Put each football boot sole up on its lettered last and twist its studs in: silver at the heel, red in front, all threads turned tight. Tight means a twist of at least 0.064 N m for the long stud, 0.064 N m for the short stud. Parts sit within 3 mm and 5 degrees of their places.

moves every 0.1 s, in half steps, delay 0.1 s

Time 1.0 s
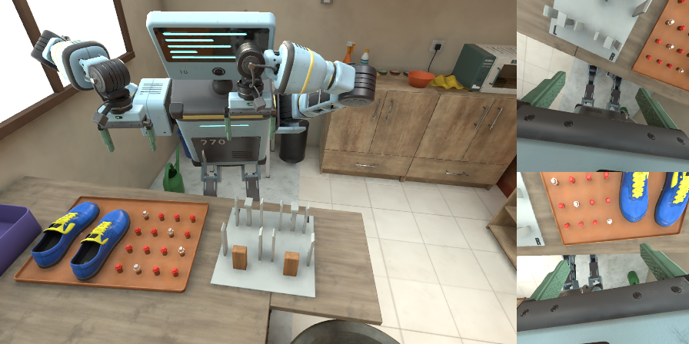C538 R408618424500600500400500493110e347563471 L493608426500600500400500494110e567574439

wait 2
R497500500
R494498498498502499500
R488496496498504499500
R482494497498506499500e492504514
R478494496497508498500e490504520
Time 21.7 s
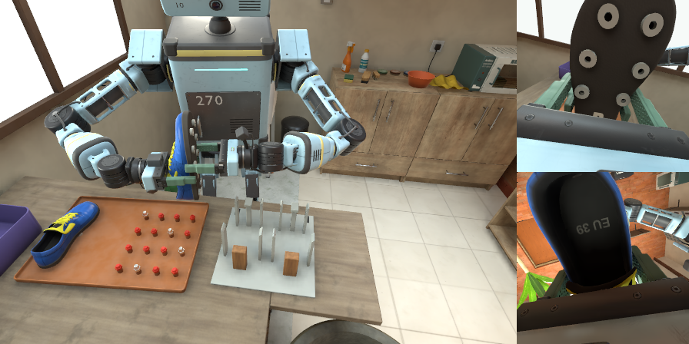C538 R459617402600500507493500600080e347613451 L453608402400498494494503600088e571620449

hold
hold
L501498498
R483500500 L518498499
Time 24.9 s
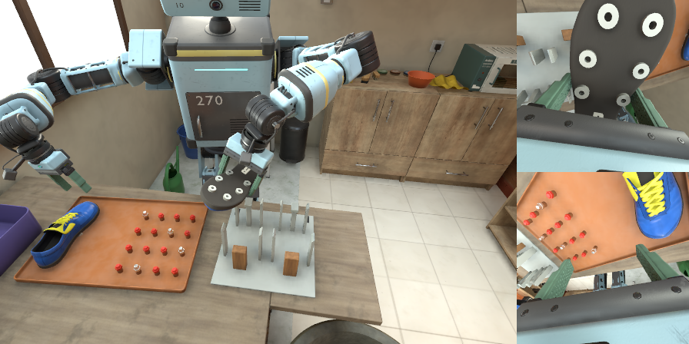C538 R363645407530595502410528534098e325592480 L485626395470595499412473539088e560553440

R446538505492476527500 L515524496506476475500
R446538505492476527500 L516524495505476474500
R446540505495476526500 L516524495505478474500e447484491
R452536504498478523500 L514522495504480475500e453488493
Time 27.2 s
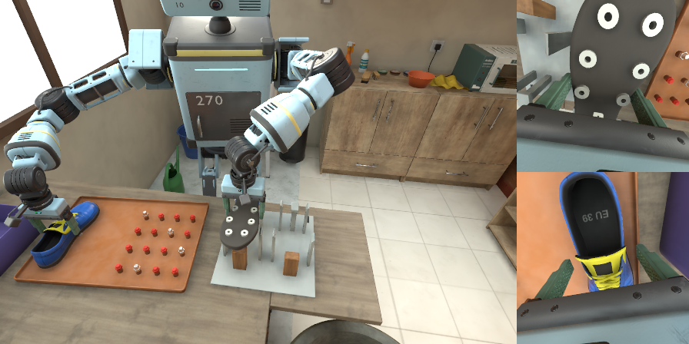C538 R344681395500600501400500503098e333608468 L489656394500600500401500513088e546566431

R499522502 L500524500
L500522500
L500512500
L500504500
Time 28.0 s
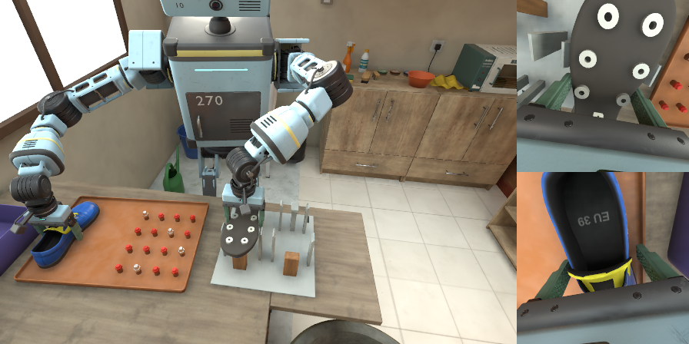C538 R344685395500600500400500503085e333609468 L489662393500600500401500513088e545570430

R502500501500500500460
R502502501500500500490
R502502501500500500490
R502502501500500500490
hold
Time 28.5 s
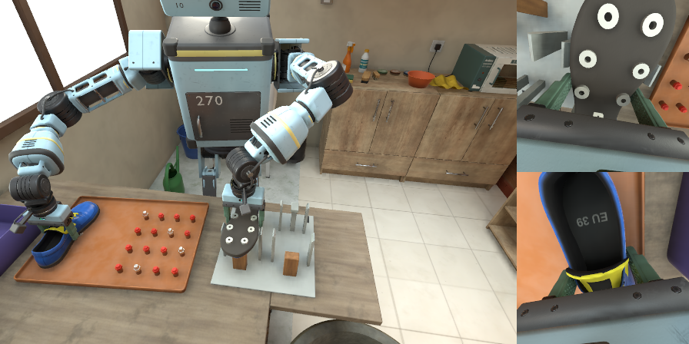C538 R344685395501600500400501503070e333609468 L489662393500600500401500513088e545570430

hold
hold
hold
L500498500500500500512
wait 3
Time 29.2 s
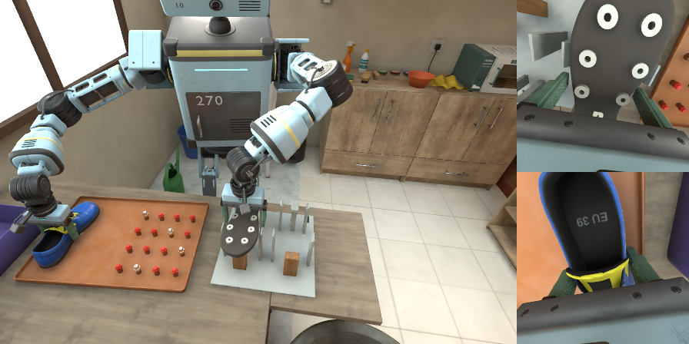C538 R344685395501600500400501503070e333609468 L489662393500600500401500513100e546570430

R503486500 L500484500
R507456500 L500452500
R521428498501506496500 L499430502499504504506
R542426501502516484500 L499428504499510512500e531464515
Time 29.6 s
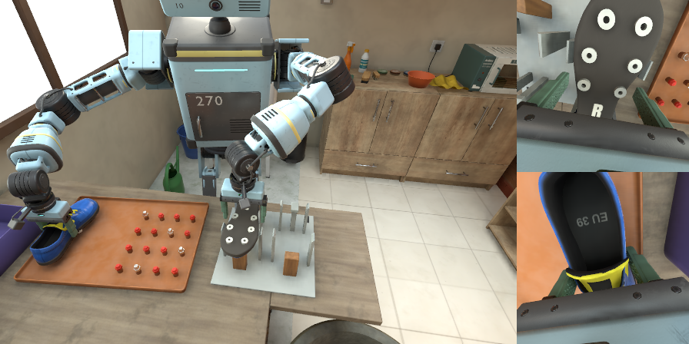C538 R346676395502600500400502505070e331606469 L489653393499600500401499514105e548565432

R558430503504522475500 L498438506500516517500e541472518
R565432503505524474500 L498446506498520523500
R568434503506524475500 L497450508495522526500
R570434503508524473500 L497450508492522527500
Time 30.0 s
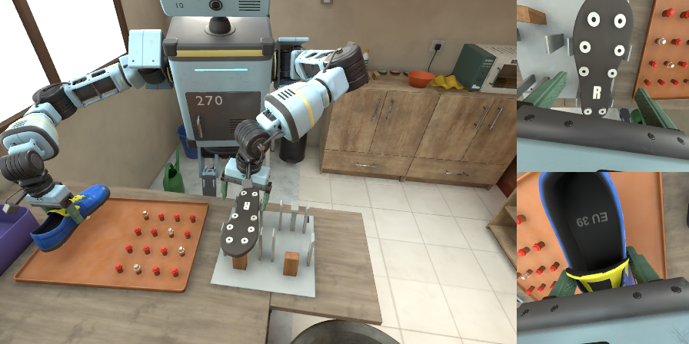C538 R360662396521598501405520523070e330602470 L488640395482598499406483528106e559561436

R570434503508524473500 L497450508492522527500
R570436503509524474500 L494452508492522527500
R573438502512524474500 L494454508492522527500
R576442502512522474500 L494456508491522526500e542510521
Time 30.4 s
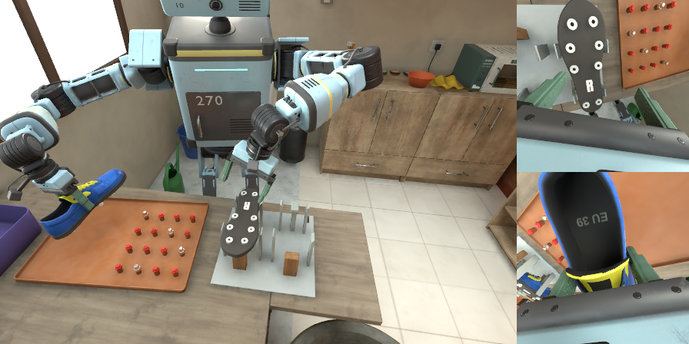C538 R376647397540592503416535542070e330601469 L487629397462593497417467545106e571563441

R575450503512522474500 L491458508488522526500e537510520
R570456503515522474500 L487460510487520528500
R566462505515520474500 L488466509485520526500
R565468503515520474500e505502494 L488474506486520525500
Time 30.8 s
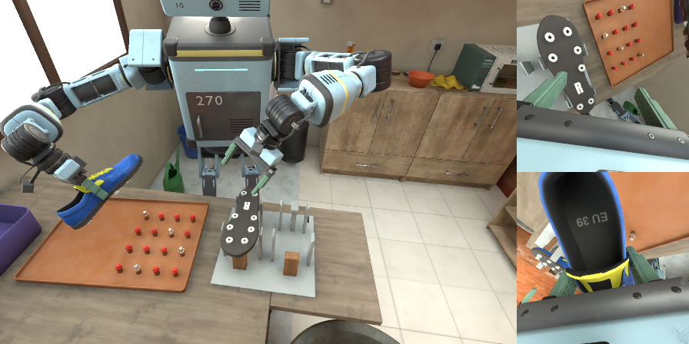C538 R393637398560580504435546561070e332603467 L485619399442581496436457564106e579567445

R563472502516520475500 L488480506485518526500
R563474502516518475500 L488486506482518527500
R565478503519516474500 L492490504482516527500
R565478503519516474500 L492486504482516527500
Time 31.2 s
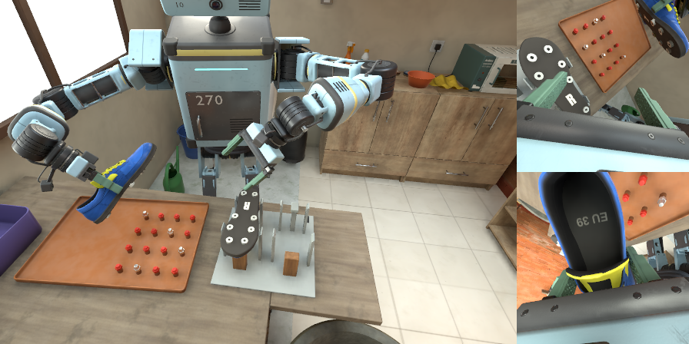C538 R406632399573568505451547573070e333605465 L483616400428569495452455575106e584575449

R566480505519516474500 L489486504481516526500
R566482505522516474500 L489488504481514526500
R565480503522514474500 L490488503479512524500
R566480505521512476500 L492488504478512526500
